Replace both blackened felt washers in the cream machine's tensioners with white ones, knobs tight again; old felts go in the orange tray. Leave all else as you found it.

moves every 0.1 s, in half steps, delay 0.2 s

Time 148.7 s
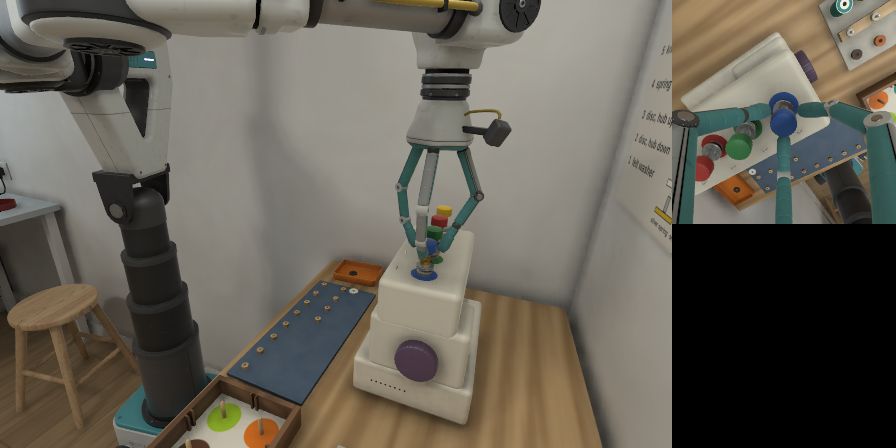C522 R532556369500600500400500492033t500477699i520512699m480511700e451481332

R497496503500364500500
R499498503500364500500
R499498503500364500500
R499498503500364500500
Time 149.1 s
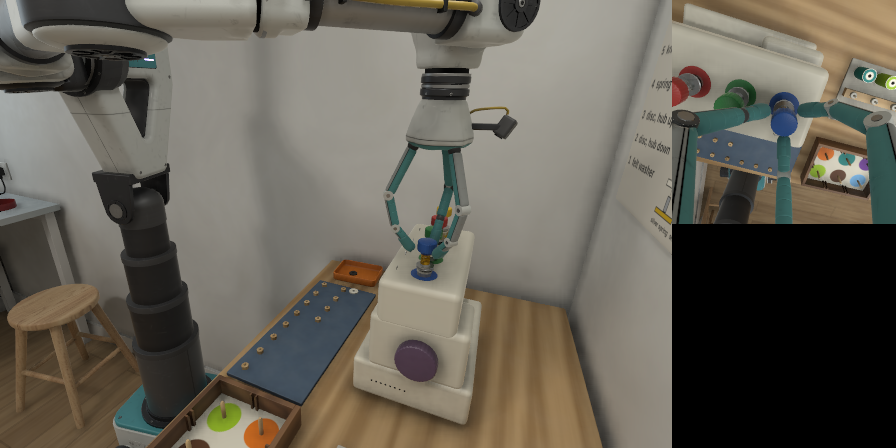C522 R532555370500600500448500415033t500477699i520512699m480511700e451482332

R497498503500364500500
R497498503500364500500e497500499
R496498501500364500500
R499496503500364500500t500502500i498499500m503499500
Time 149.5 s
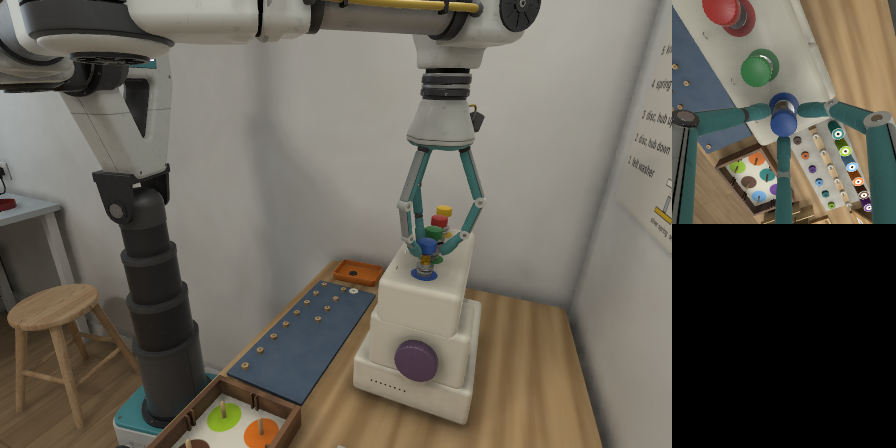C522 R532555370500600500528500404033t500477699i520512699m480511700e451483332

R499498503500364500500t500505500i497498500m505498500
R499496503500370500500i497498500
R499496503500410500500t500505500i497498500m504497500
R499496503500462500500t500499500i497498500
